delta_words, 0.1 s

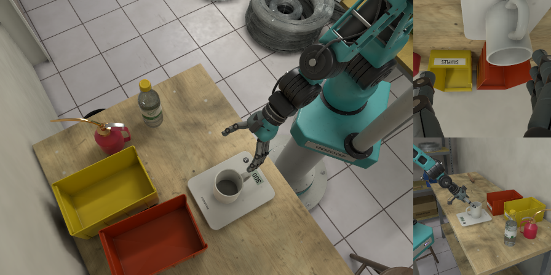R 116 820 325, -52 77 -37, 60 1 -80, 105, tips 0 -61 122, 19 58 123, 0 59 123, -19 59 123. Camera 984, 3 92 40, 100 -3 0

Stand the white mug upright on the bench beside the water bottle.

R right 19 down 14 near 29 tipaway 2 ccw 2 tipright 3 close 1t500500500i500500500m500500500r500500500
